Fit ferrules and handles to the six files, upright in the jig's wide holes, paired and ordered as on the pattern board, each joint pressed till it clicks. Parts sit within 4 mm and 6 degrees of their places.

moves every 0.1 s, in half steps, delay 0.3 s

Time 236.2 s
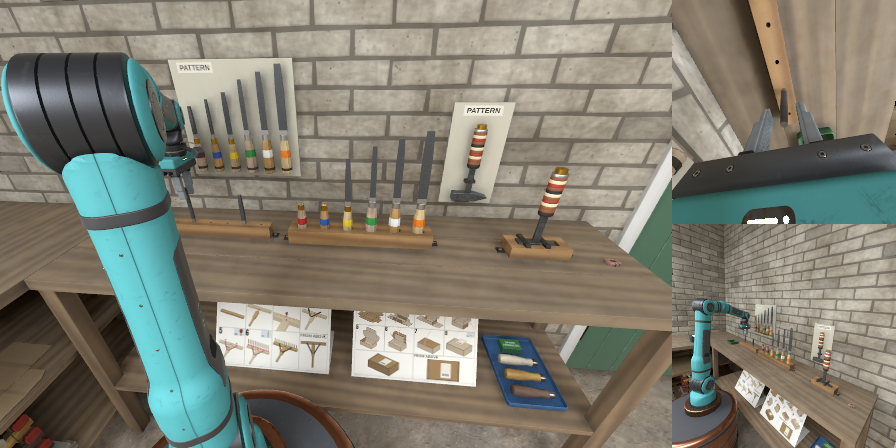C529 R385592462500600500490500400034

hold
hold
hold
hold
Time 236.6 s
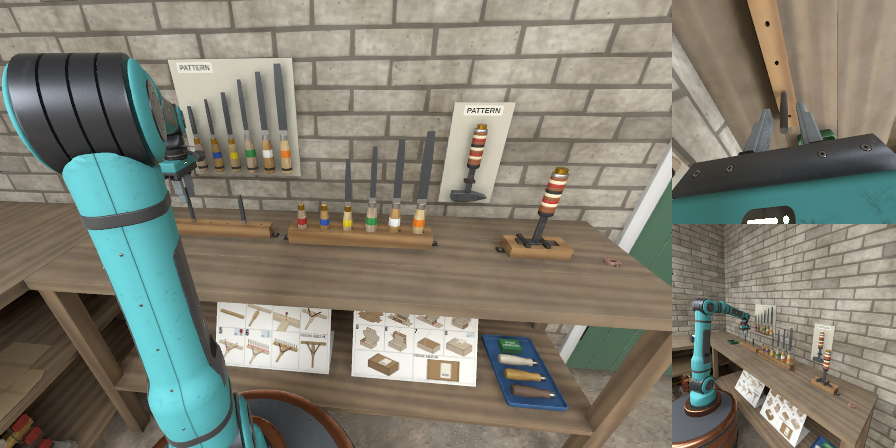C529 R385593462500600500490500400034

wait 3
R502482498
R502462498
R502426498
R502392498
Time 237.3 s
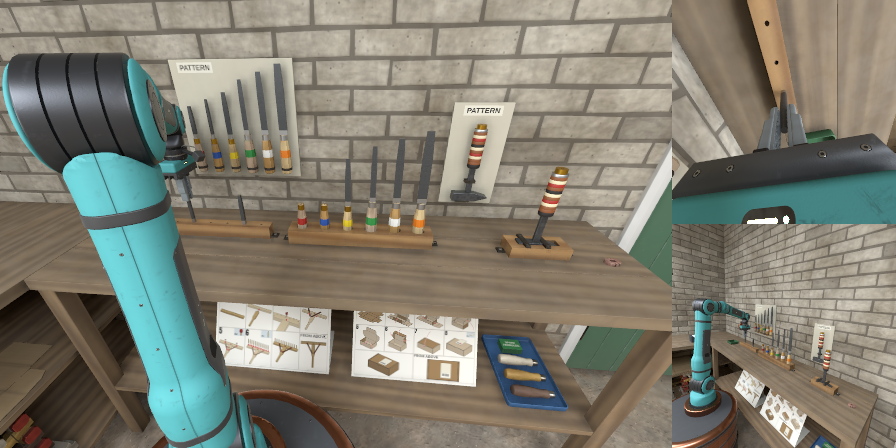C529 R385594462500600500490500400010

R506364497
R516350496
R538350494
R563362490
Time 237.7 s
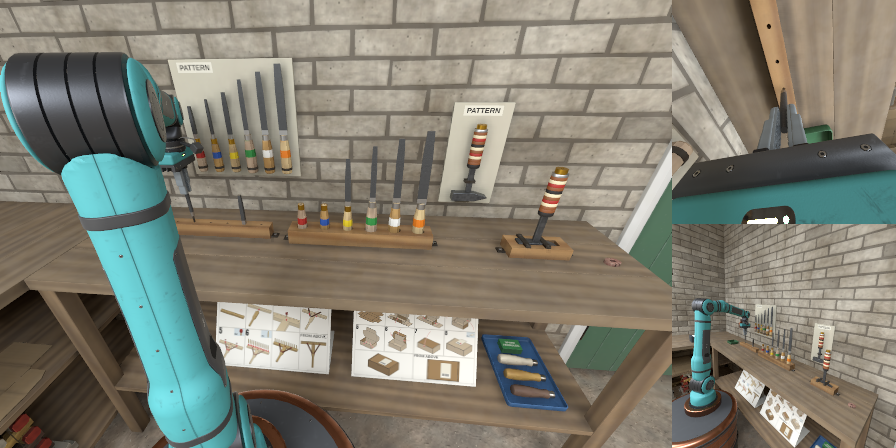C529 R385586462500600500490500400010

R595388487
R621418482
R641450480
R653474479
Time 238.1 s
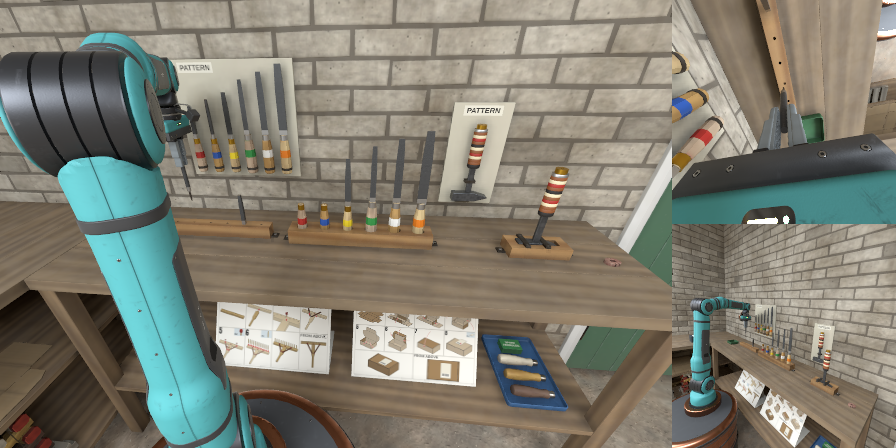C529 R389564461500600500490500400010

R657492479
R659502479
R661506478
R661508478
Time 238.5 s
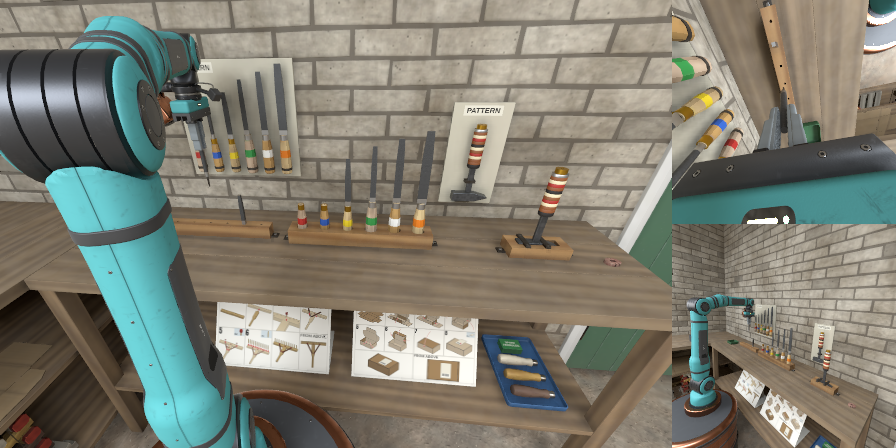C529 R408553459500600500490500400010

R660508477
R660508476
R659506479
R661506478
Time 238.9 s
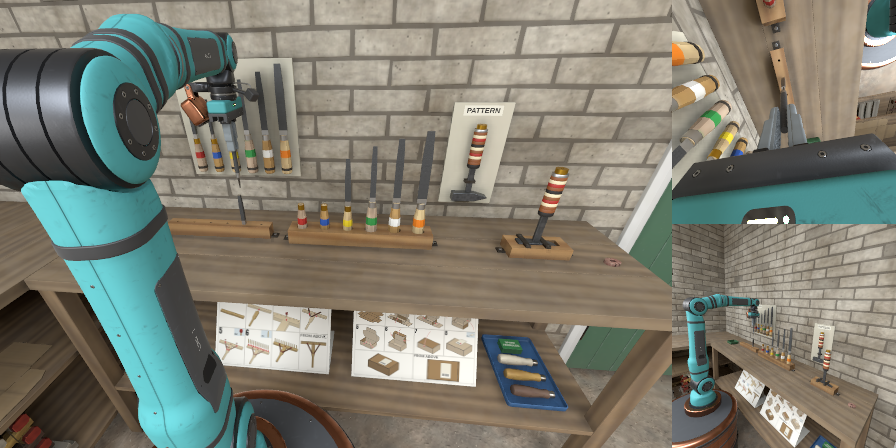C529 R432554456499600500490500400010

R661506478
R660508476
R655508479
R647508480
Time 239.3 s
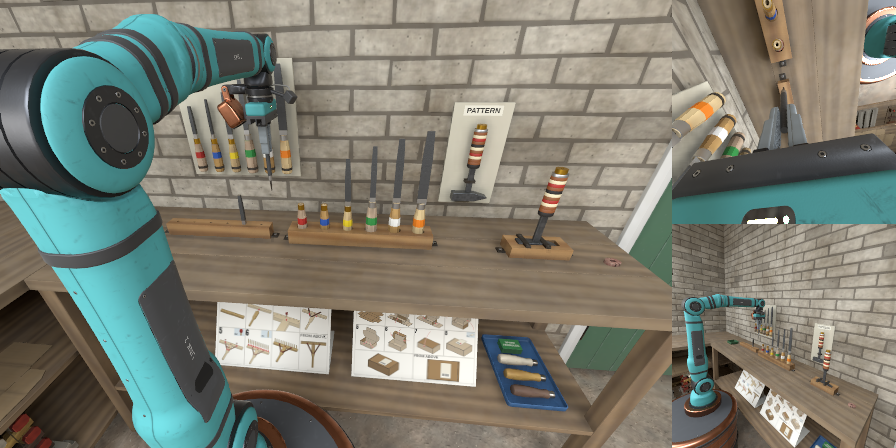C529 R456555453499600500490500400010

R619506484
R589504487
R553502491
hold
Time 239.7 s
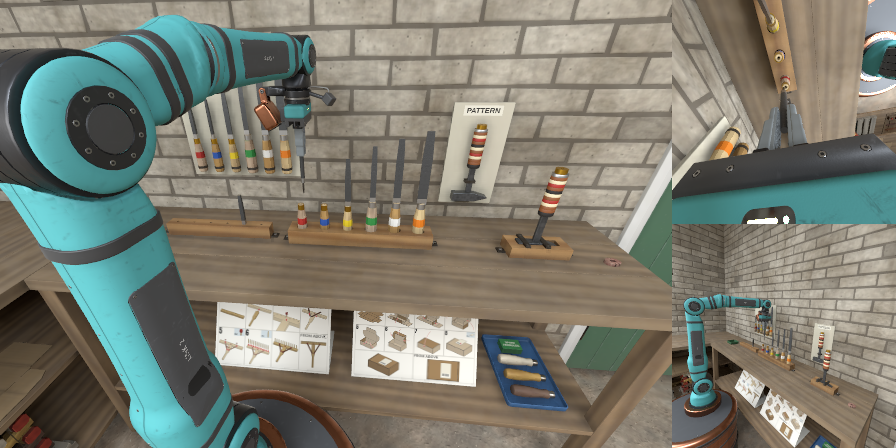C529 R479556450499600500490500400010

hold
hold
hold
hold
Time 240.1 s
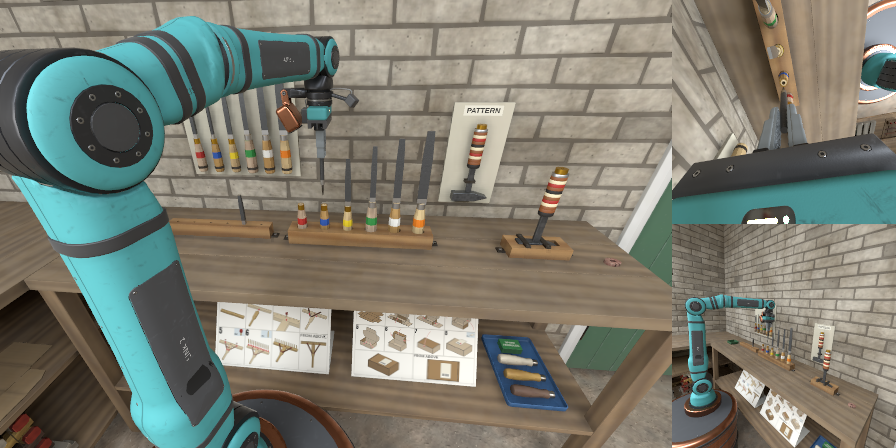C529 R491557449500600500490500400010

hold
R498496496
R496496496
hold
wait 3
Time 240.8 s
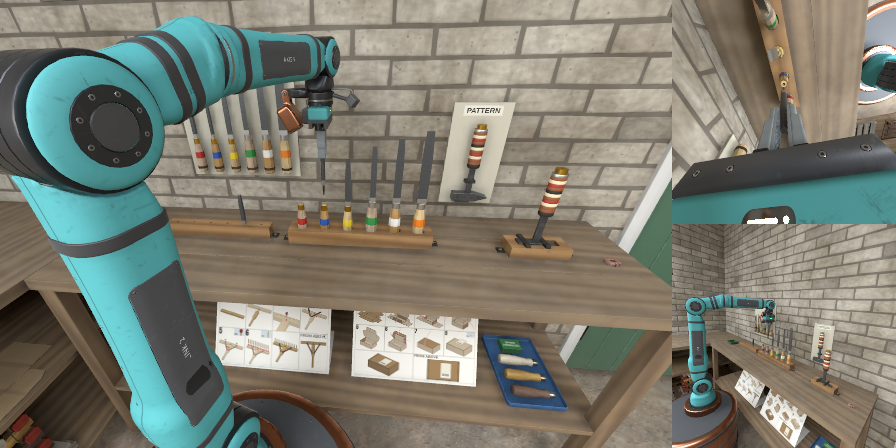C529 R491557449500600500490500400010

R498508498
R498520496
R498530496
R498534496
R498532498
R498530498
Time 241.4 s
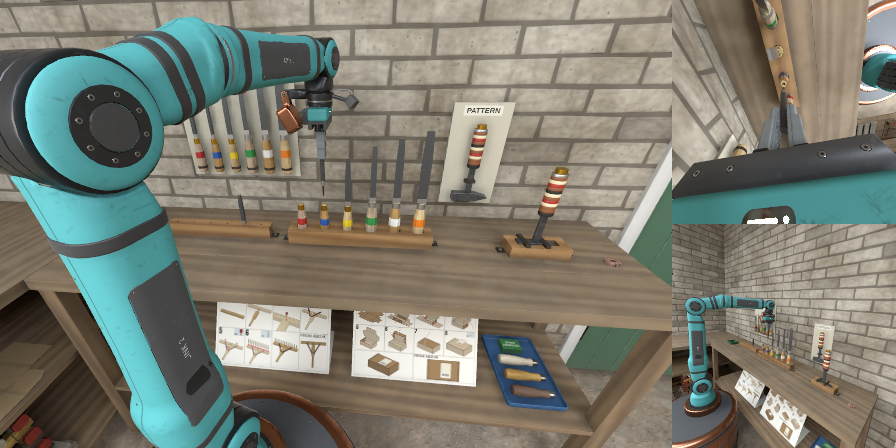C529 R491558449500600500490500400010

R500532498
R500532498
R500536498
R498540496
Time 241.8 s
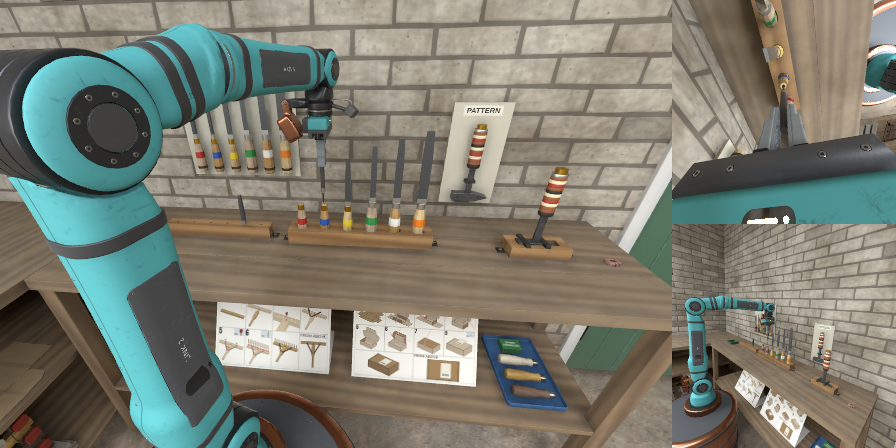C529 R491564449500600500490500400010

R498544496
R498542498
R500540498
R500534498
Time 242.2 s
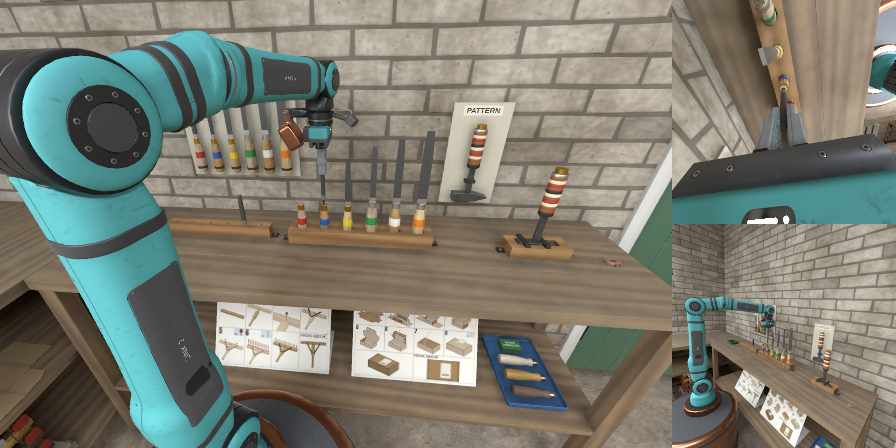C529 R491570449500600500490500400010

R500536498
hold
hold
hold
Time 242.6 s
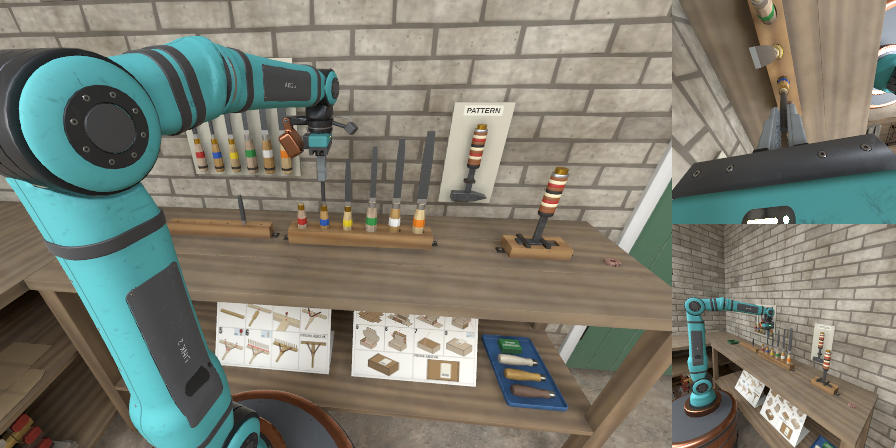C529 R491573448500600500490500400010

hold
hold
R500512498
R500500498
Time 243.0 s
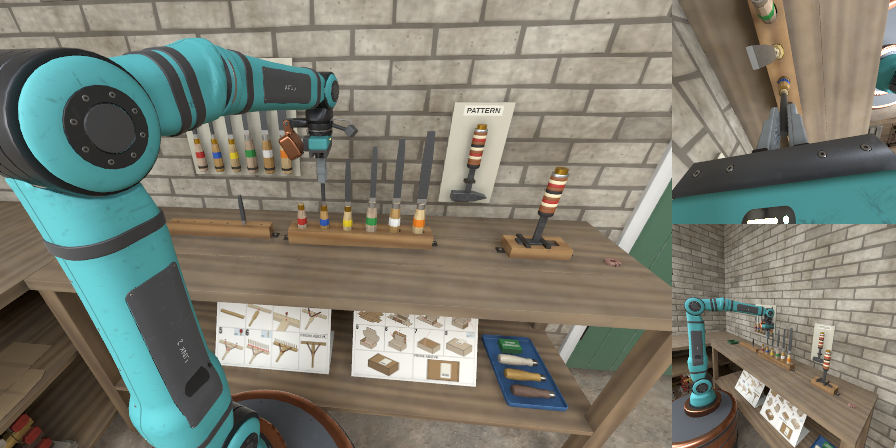C529 R491575448501600501490501400011

R500488498
R500478498
R500474496
hold
hold
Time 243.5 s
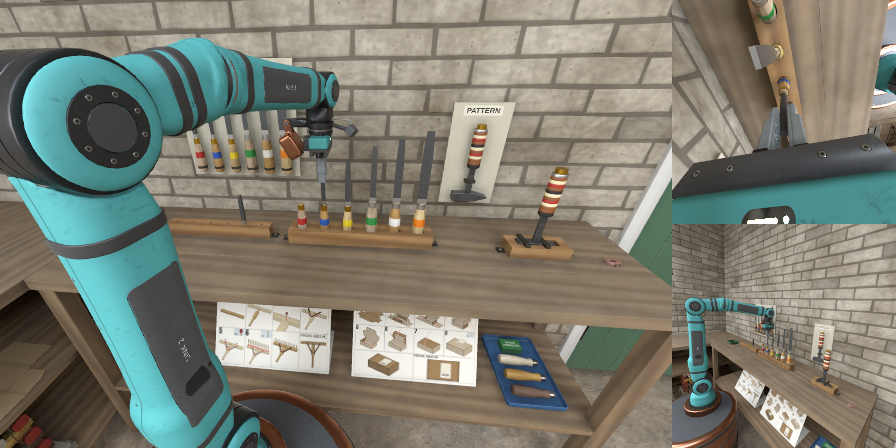C529 R491575449500600500490500400011

hold
hold
hold
R498508498
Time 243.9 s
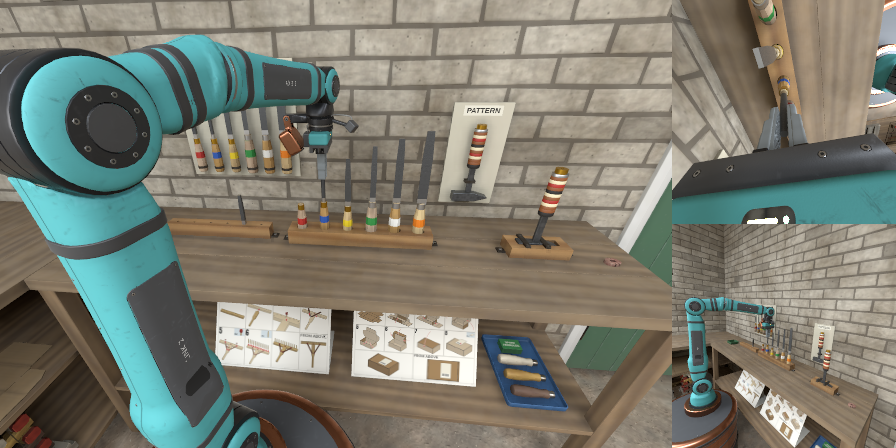C529 R491572449500600500490500400011

R498516498
R498518498
R500512498502500500523
hold
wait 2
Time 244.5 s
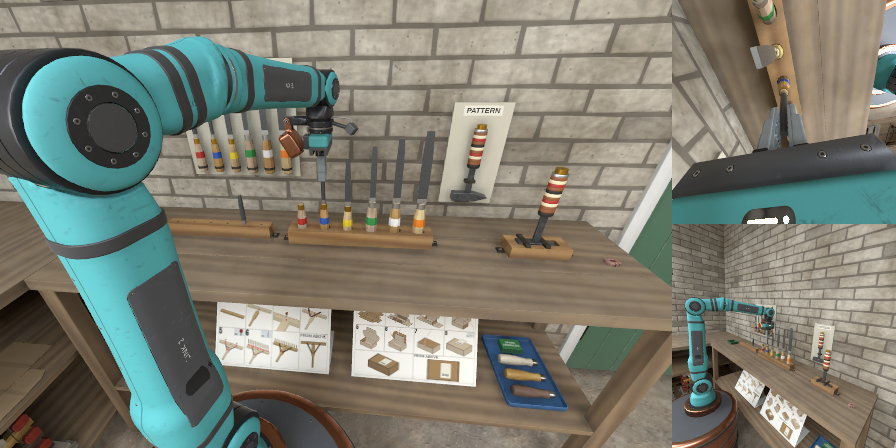C529 R491574449500600500490500400011

R498496498
R498484498
R498468498
R498436496
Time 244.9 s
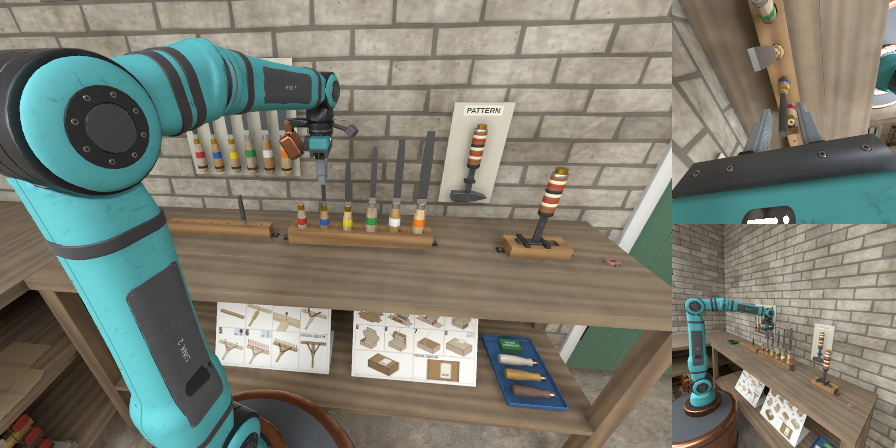C529 R491575449500600500490501400034

R492412497
R460416502
R423444510
R389484513
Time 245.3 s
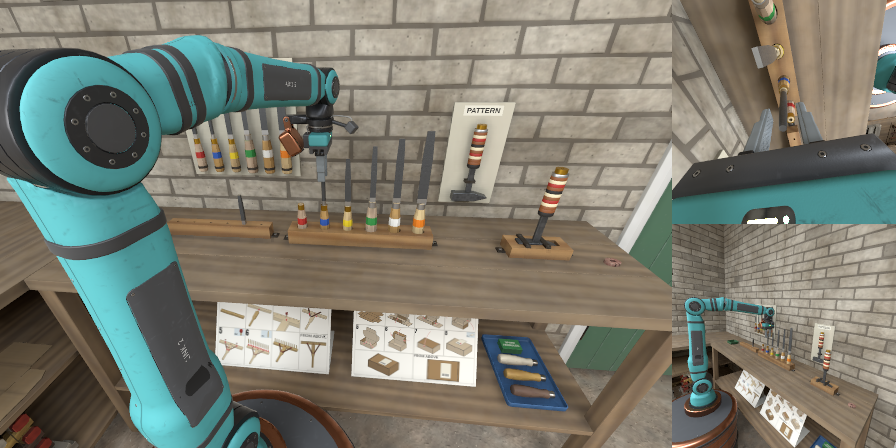C529 R491571449500600500490500400034

R371516517
R363536515
R359546518
R359550518
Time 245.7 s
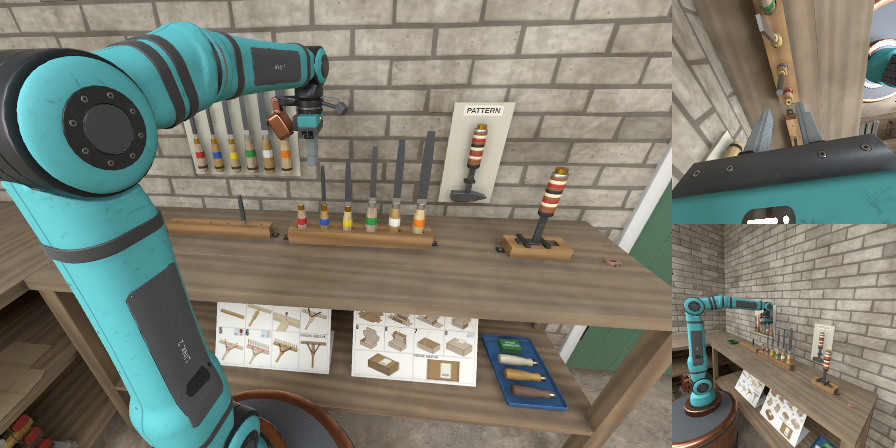C529 R485562450500600501490501400034

R359550518
R359550516
R361548516500500502500
R365548515
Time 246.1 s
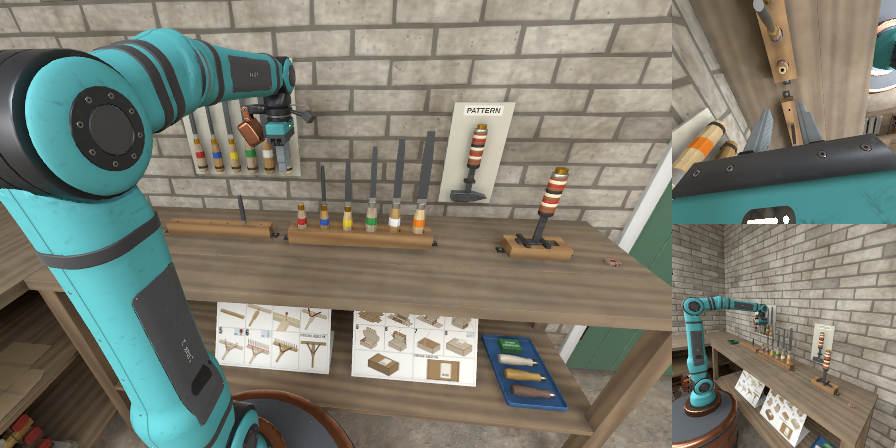C529 R462568453501600500490500400034

R375546516
R397538512
R424528507
R454516505
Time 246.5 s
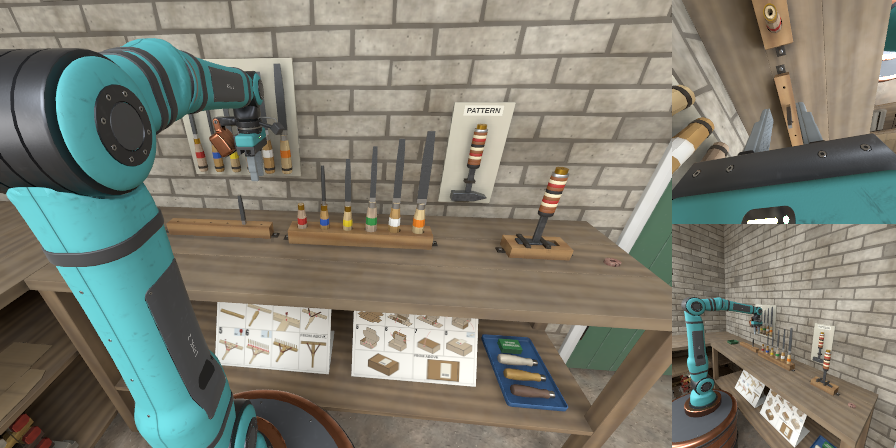C529 R441575456501600500490500400034

R478506500
hold
hold
hold
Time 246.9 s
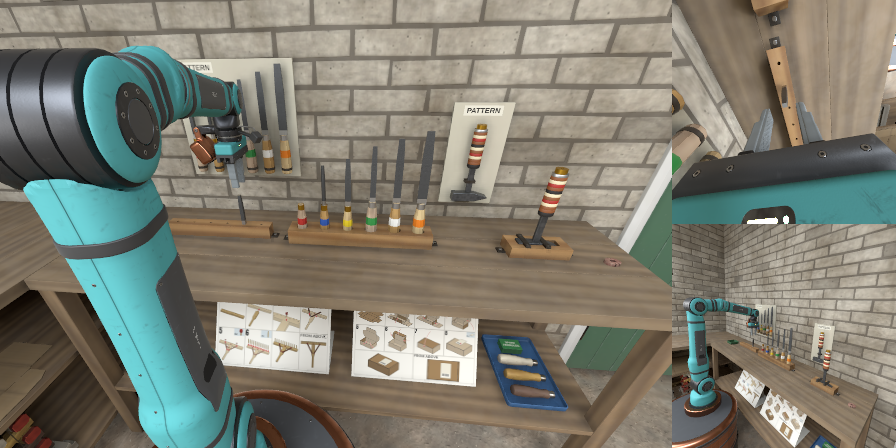C529 R427580458501600500490500400034

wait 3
R502498500
hold
hold
R502508498
R502520498
